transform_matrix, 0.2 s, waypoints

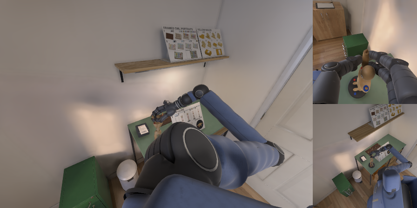R 272 -650 367, 76 23 -60, 37 -92 11, 11, tips 0 -16 177, 15 17 178, -15 18 178. Base. Head -72 32. Camera 76 -94 858, 27 -80 -53, -95 -31 0
matrix: 0.532 0.367 0.763 0.272 0.303 -0.924 0.234 -0.650 0.791 0.107 -0.603 0.367; gripper: 0.011; thumb: 0.000 -0.016 0.177; index: 0.015 0.017 0.178; middle: -0.015 0.018 0.178
base: 0.000 0.000 0.000
head: -1.253 0.558

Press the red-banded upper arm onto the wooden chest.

matrix: 0.533 0.367 0.763 0.275 0.302 -0.924 0.233 -0.650 0.791 0.106 -0.603 0.364; gripper: 0.000; thumb: 0.000 0.001 0.169; index: 0.015 0.004 0.173; middle: -0.015 0.004 0.173
base: 0.001 0.000 -0.001
head: -1.246 0.558
